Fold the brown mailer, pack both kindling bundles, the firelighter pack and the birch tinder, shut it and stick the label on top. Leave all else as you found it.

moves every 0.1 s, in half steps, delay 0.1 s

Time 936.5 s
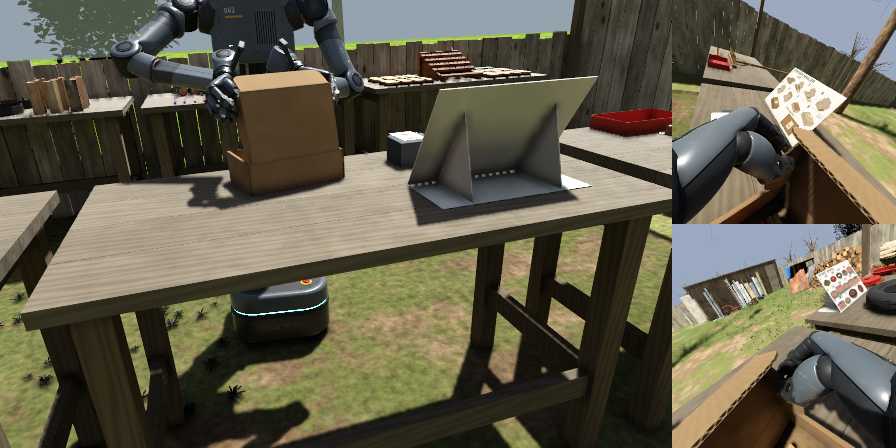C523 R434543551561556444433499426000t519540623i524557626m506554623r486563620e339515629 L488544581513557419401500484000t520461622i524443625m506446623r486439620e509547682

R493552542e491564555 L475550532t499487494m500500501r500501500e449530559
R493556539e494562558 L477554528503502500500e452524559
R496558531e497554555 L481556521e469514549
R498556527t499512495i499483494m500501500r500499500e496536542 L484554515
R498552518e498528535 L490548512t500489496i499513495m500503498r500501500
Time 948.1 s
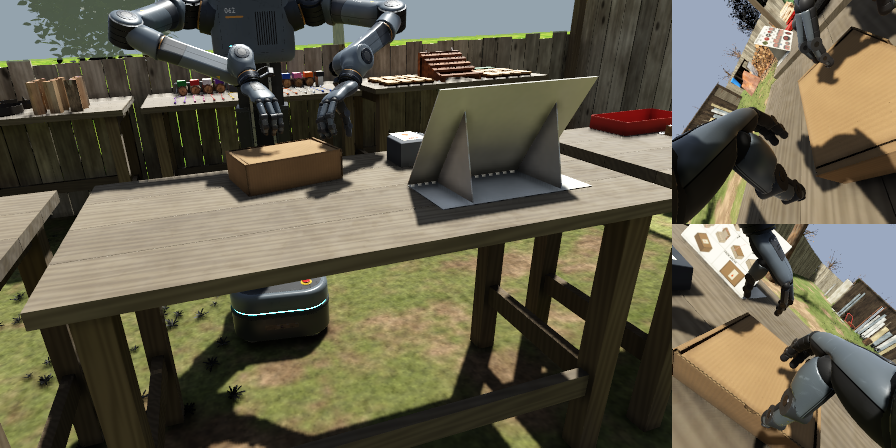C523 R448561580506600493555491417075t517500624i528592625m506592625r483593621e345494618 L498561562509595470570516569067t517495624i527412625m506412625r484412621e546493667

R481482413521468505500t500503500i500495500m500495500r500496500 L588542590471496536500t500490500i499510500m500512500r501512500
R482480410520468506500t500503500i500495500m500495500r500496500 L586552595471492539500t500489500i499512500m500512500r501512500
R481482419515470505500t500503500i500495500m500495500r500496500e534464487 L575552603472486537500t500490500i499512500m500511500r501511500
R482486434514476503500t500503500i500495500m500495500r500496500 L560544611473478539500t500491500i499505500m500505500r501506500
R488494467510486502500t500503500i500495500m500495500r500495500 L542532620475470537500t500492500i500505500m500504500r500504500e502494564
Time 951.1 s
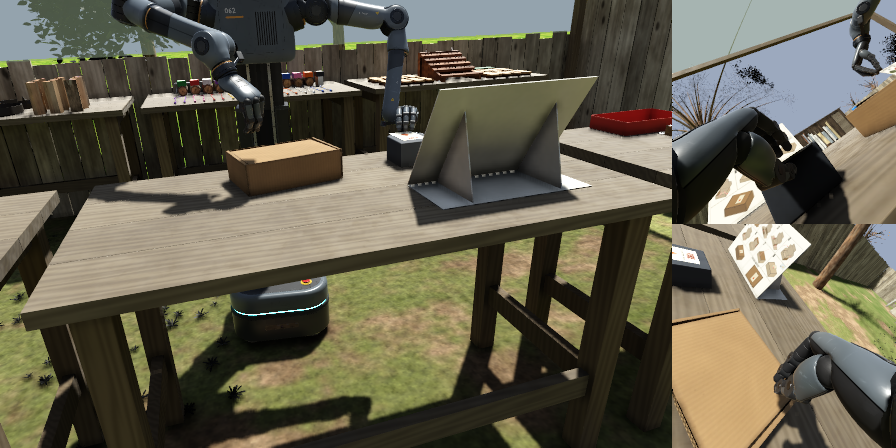C523 R442555555500599513578509439000t517540624i524552625m506551625r487551621e353479614 L550578623486550414507587549016t517468623i525436624m506436624r486435621e552495710

Rt501502499i500498499m500500499 Li500499501
Rt501503499i500498499 L499500501t500498501i500502501m500503500r500505500
Li500504500m500505500r501506500
Rm500499500 Lt500496500i500505500m500505500r501506500
Lt500495500i499505500m500505500r501506500
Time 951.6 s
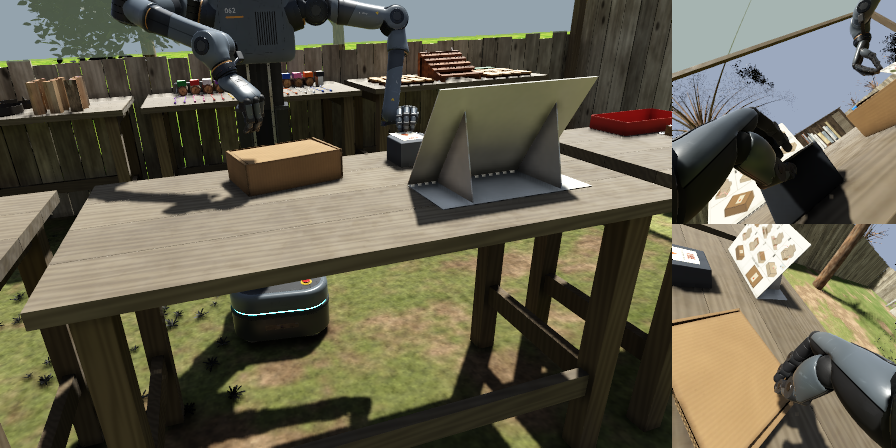C523 R441554555500599513578509439000t517540623i524552625m506551624r487551621e353479614 L550577623486550414507587549015t517469624i525437625m506439625r486440621e552495710

Lt500495500i500505500m500505500r501506500
Lt500496500i499505500m500505500r501506499
Lt500495500i499506500m500505500
Lt500495500i499505500m500503500r500501500
Lt500494500m500500499
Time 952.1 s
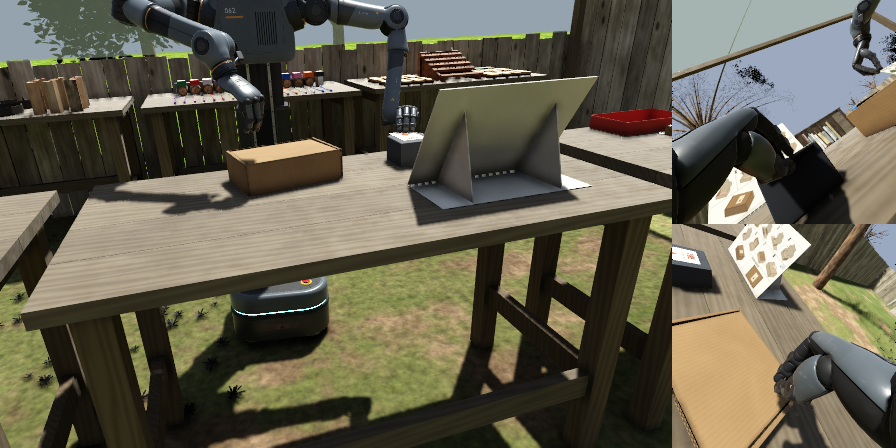C523 R441554556500599513578509439000t517540623i524552625m506550624r487551621e353479614 L550577623486550414507587549003t517464624i524444625m506444625r487447621e552495710

Lt500496499i500503499m500503499r500501500
Lt501490496i499507497m500505498r500503499
Lt502484493i499511495m500507497r500504498
Lt502482493i499512495m500507497r500504498
hold
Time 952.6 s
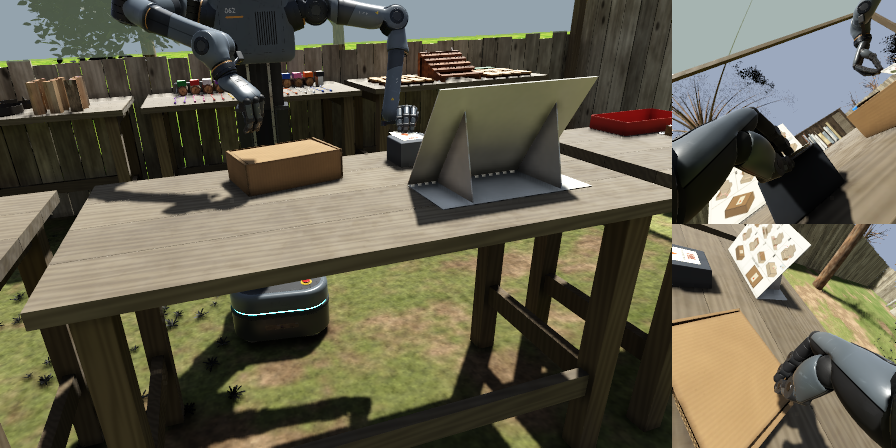C523 R441554556500599513578509439000t517540623i524552625m506550624r487551621e353479614 L550577623487550414507587549000t517461623i524446625m506445625r487448621e552495710

Lr500502499
hold
Li499512495
L499504501t502485494
L497500508
L495494515
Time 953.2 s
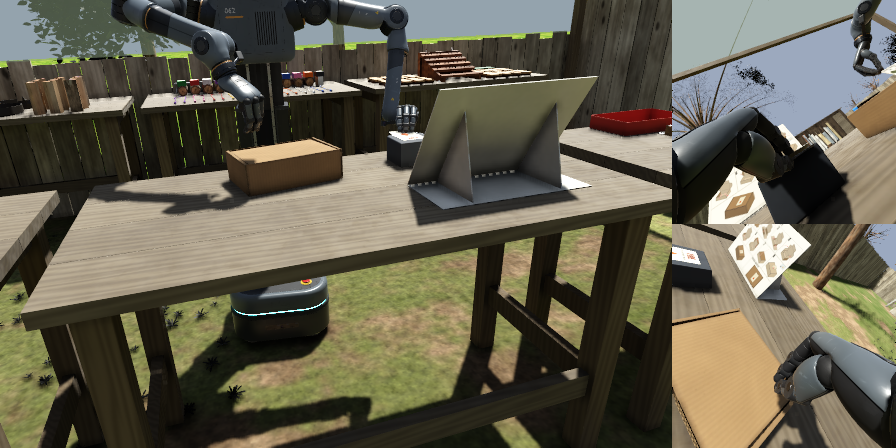C523 R441554556500599513578509439000t517540623i524552625m506550624r487551621e353479614 L550577623487549414507587549000t517460623i524446625m506446625r487448620e552495710

L492484527
L489470538
L490452534
L492438527
L495430515
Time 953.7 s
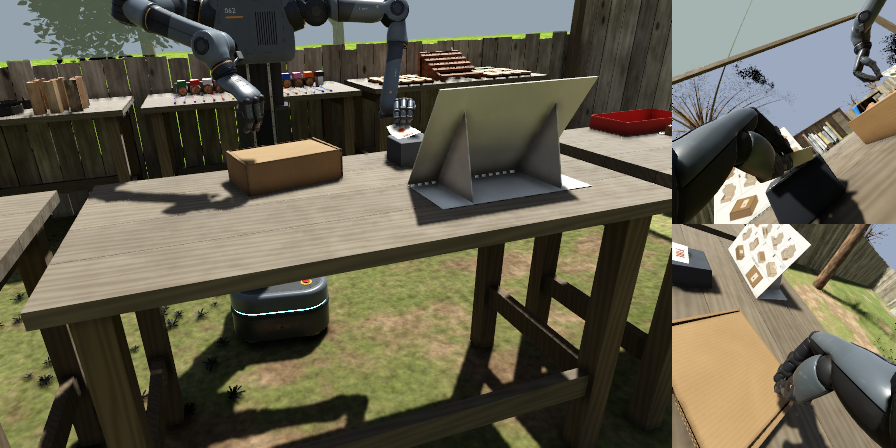C523 R441554556500599513578509439000t517540623i524552625m506550624r487551621e353479614 L548570629487550414507587549000t517458622i524447624m506446625r487450620e553486712

L490424504500500500500
L466426488500498500500
L440434468
L418462448499496499500
R500500500 L406486435500494500500
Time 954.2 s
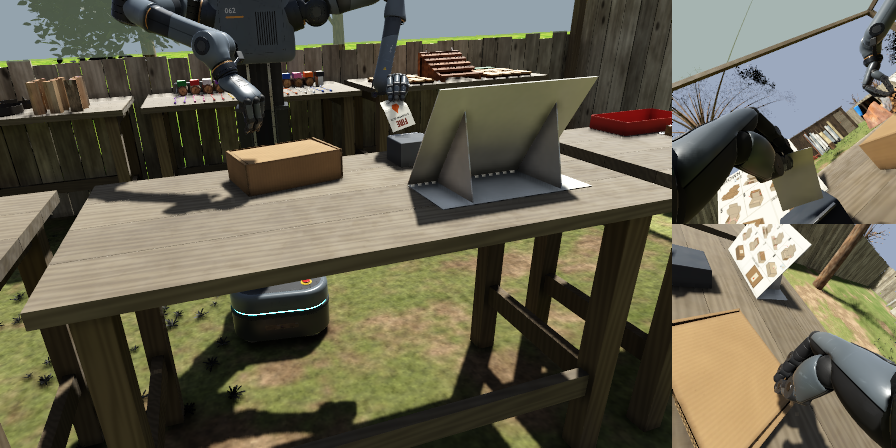C523 R442554556500599513578509439000t517540623i524552625m506550624r487551621e353479614 L541551628488550414507586550000t517459622i524447624m506446625r487450620e551466709

Rt500503499 L402496431499494501500
L402496431500494500500t503487495i499510496m500507497
L402496431500496500500
L400496432500496500500e508576473
L400496432500494500500e504584466
